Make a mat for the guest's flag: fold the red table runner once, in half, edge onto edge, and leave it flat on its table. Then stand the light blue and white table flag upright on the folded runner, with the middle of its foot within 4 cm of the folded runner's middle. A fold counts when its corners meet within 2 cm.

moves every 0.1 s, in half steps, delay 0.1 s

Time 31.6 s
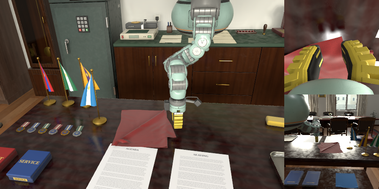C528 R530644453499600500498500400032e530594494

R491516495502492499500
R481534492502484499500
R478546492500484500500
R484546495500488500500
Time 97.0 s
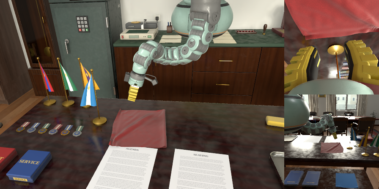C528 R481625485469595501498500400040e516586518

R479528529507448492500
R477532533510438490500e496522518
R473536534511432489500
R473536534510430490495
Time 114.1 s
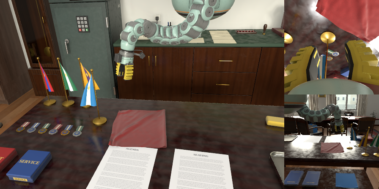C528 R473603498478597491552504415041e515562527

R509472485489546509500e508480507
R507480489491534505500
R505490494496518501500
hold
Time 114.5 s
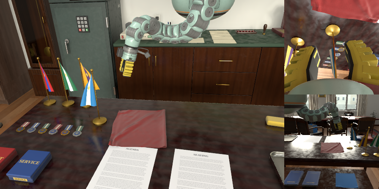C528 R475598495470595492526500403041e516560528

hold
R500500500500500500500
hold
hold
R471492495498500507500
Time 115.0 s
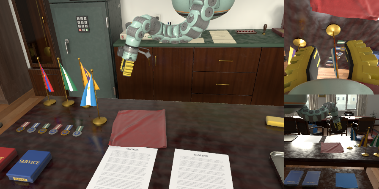C528 R475598495470595493524500403041e516560528

R441484490495500514500
R415476482495502519500e475498464
R407476481494502522500
R404482478493502521500
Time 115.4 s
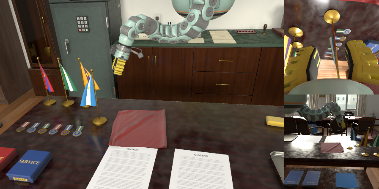C528 R462595493461592490524500403041e513559524

R410492481496502518500
R425508485497500512500
R443520488
R454526493501500504500
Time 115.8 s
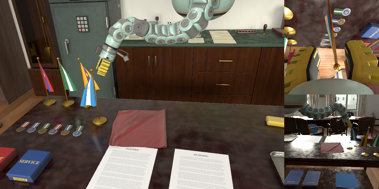C528 R444595489452587487524499403041e506558511

R463526491
R479518493
R494508499
R500502500
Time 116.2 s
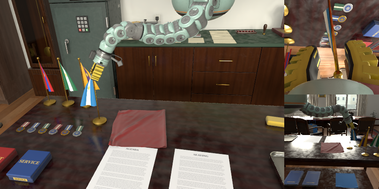C528 R439598488451586487524499403041e504558505

hold
hold
R501500494500500500488
R501500492500500500460
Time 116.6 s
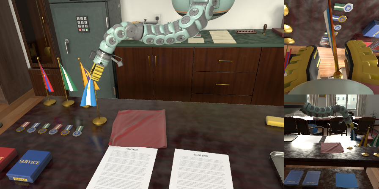C528 R439599488451586488524499403041e504558505

hold
hold
hold
hold
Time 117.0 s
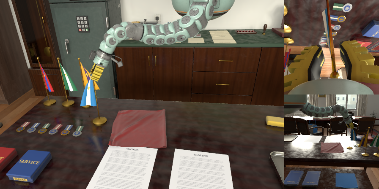C528 R439599487451586488524500403019e504558504

R502500499
hold
hold
R500498500
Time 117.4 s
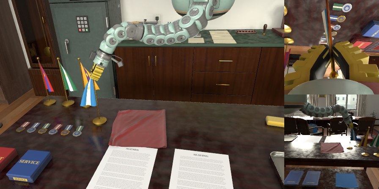C528 R440598486451586488524499403004e505558504

R501484502
R498468501
R498456501
R498458501
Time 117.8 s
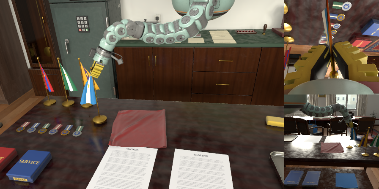C528 R440594486451586487524499403003e504557505

R500474503
hold
hold
hold
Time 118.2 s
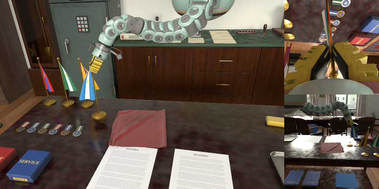C528 R440590487451586488524499403003e504553505

hold
R514498495500492500500
R530498490500482500500
R550500486500472500500
R559498482500466500500
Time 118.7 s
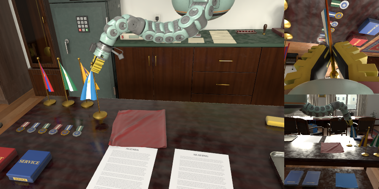C528 R444590486452586484531500405003e506556510

R565500480500462497500
R565498480500460497500
R565498480499460498500
R564498481498462501500
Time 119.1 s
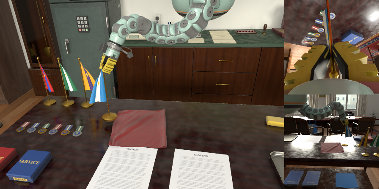C528 R457590482458587473554501416003e510558519

R564498481499462498500
R563498484499462498500
R562496482500460500500
R561498483500460500500
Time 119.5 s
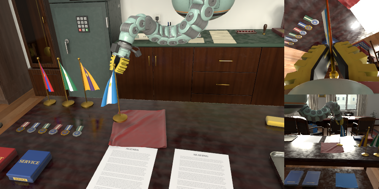C528 R468590478466587465572500431003e513560523

R559496482499462498500
R561498483499462498500e512498519
R559500482497462500500e512496519
R558504483500464500500e514498515
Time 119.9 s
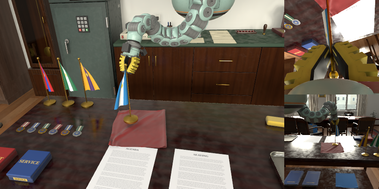C528 R480590475476587457588500452003e516561526

R547512486499472498500e512506506
R535522486500482500500e514512502
R521526488500490500500
R514526492
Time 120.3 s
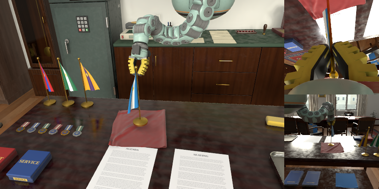C528 R491593471486587453596500471003e519563528

R508522494
R506522495
R502512496
R500504500
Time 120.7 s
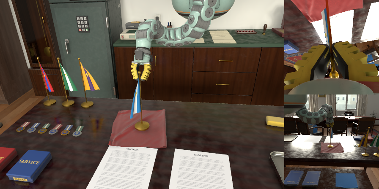C528 R492597470486587452596500472003e520565528

hold
hold
R500500500500500500533
hold
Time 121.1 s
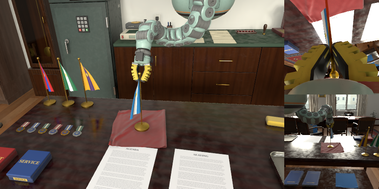C528 R492598470486587452596500472003e521565528

hold
hold
hold
hold
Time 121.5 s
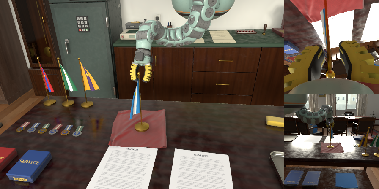C528 R492598470486587452596500472034e521565528

hold
hold
R501492504
R503478513
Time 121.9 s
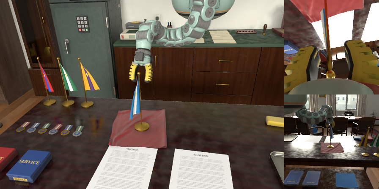C528 R493598470486587452596500472040e521565528

R507456525e495470526
R511432537e491448540
R510422543e488436547
R509426541e490442543
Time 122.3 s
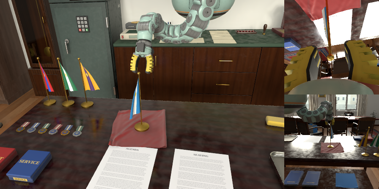C528 R494586477485587452596501472040e519556535

R508448529e493458531
R505474514
R502494503
hold
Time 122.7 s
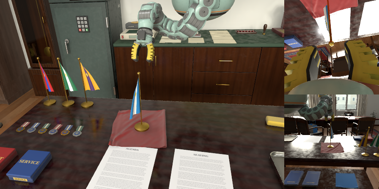C528 R495579481486587452596501472040e519551539

hold
hold
hold
hold
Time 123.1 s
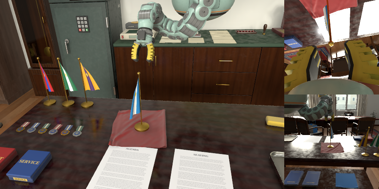C528 R495579481486587452596500472040e518551539

hold
hold
hold
hold
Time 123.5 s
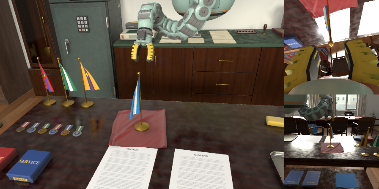C528 R495579481486587452596500472040e518551539

done
